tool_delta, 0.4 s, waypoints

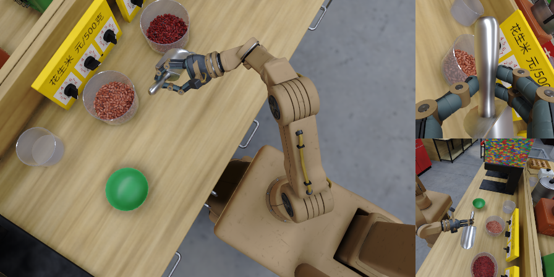R -109 785 297, -92 35 -16, -37 -68 64, 10, tips 0 -11 120, 10 15 122, -10 12 121. Camera 1842, 0 98 19, 100 0 0

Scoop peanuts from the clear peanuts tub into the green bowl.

R535547543477513524490t500522487i500477490m500483492
